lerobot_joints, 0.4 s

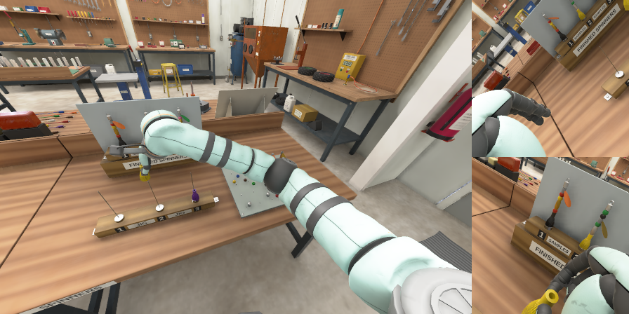R joints 80 21 -45 91 75 -97 102, 546 95 219, -6 38 -92, 99 13 0, 3, tips 15 27 90, 16 48 92, 5 38 53. L joints -35 84 81 132 131 -105 64, 308 401 318, 0 0 -100, -100 0 0, 81, tips 13 10 103, 18 -89 104, 3 -90 105. Torso joints 227. Base. Head -20 32. Camera 153 -29 550, 71 -29 -63, -34 -94 5
{"right_j1.pos": 79.9, "right_j2.pos": 21.5, "right_j3.pos": -45.3, "right_j4.pos": 91.0, "right_j5.pos": 75.1, "right_j6.pos": -97.2, "right_j7.pos": 101.7, "right_grip.pos": 4, "right_thumb_x.pos": 14.7, "right_thumb_y.pos": 26.6, "right_thumb_z.pos": 90.2, "right_index_x.pos": 15.6, "right_index_y.pos": 47.8, "right_index_z.pos": 91.6, "right_middle_x.pos": 5.5, "right_middle_y.pos": 37.6, "right_middle_z.pos": 53.1, "left_j1.pos": -35.4, "left_j2.pos": 83.9, "left_j3.pos": 80.6, "left_j4.pos": 132.5, "left_j5.pos": 130.7, "left_j6.pos": -104.8, "left_j7.pos": 64.5, "left_grip.pos": 100, "left_thumb_x.pos": 12.7, "left_thumb_y.pos": 10.3, "left_thumb_z.pos": 103.3, "left_index_x.pos": 17.8, "left_index_y.pos": -89.0, "left_index_z.pos": 104.3, "left_middle_x.pos": 3.5, "left_middle_y.pos": -89.5, "left_middle_z.pos": 105.3, "t1.pos": 226.9, "forward.pos": 0.0, "left.pos": 0.0, "turn_left.pos": 0.0, "pan.pos": -20.2, "tilt.pos": 31.6}

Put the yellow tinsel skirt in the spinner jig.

{"right_j1.pos": 80.8, "right_j2.pos": 20.8, "right_j3.pos": -46.9, "right_j4.pos": 90.1, "right_j5.pos": 75.2, "right_j6.pos": -98.9, "right_j7.pos": 101.3, "right_grip.pos": 0, "right_thumb_x.pos": 15.4, "right_thumb_y.pos": 31.1, "right_thumb_z.pos": 88.4, "right_index_x.pos": 16.4, "right_index_y.pos": 43.1, "right_index_z.pos": 89.3, "right_middle_x.pos": 5.5, "right_middle_y.pos": 37.7, "right_middle_z.pos": 53.1, "left_j1.pos": -35.4, "left_j2.pos": 83.9, "left_j3.pos": 80.6, "left_j4.pos": 132.5, "left_j5.pos": 130.7, "left_j6.pos": -104.8, "left_j7.pos": 64.5, "left_grip.pos": 100, "left_thumb_x.pos": 12.7, "left_thumb_y.pos": 10.3, "left_thumb_z.pos": 103.3, "left_index_x.pos": 17.8, "left_index_y.pos": -89.0, "left_index_z.pos": 104.3, "left_middle_x.pos": 3.5, "left_middle_y.pos": -89.5, "left_middle_z.pos": 105.3, "t1.pos": 226.9, "forward.pos": -0.1, "left.pos": 0.0, "turn_left.pos": 0.0, "pan.pos": -20.2, "tilt.pos": 31.6}
